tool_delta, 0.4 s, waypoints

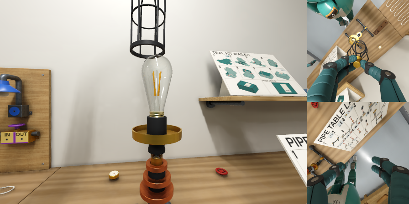R 381 -35 106, 0 100 -1, 82 0 -57, 66, tips 0 -42 146, 12 41 147, -12 41 147. L -11 -285 255, 3 100 -1, -74 3 68, 6, tips 0 13 145, 12 -10 146, -12 -11 147. Base. Head 32 0. Camera 337, 0 0 100, 100 0 0

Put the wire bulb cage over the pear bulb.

R500500499500500499501t500500500i500500500m500501500 L524456504501500495494t500486493i500510496m500512495 B500500500
